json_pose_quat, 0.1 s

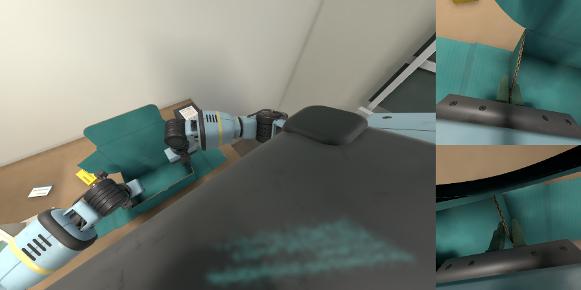R 471 -117 28, 8 -1 -100, -3 -100 1, 15. L 474 112 22, 43 -2 -90, -3 -100 0, 2. Base. Camera 127 -43 586, 48 -35 -80, -59 -81 0
{"right": {"position": [0.471, -0.117, 0.028], "rotation": [0.003, 0.999, -0.017, 0.039], "gripper": 0.015}, "left": {"position": [0.474, 0.112, 0.022], "rotation": [0.006, 0.975, -0.015, 0.220], "gripper": 0.002}, "base": [0.000, 0.000, 0.000]}

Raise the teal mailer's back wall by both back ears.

{"right": {"position": [0.470, -0.117, 0.035], "rotation": [0.001, 0.999, -0.017, 0.051]}, "left": {"position": [0.472, 0.112, 0.017], "rotation": [0.007, 0.974, -0.015, 0.225], "gripper": 0.000}}
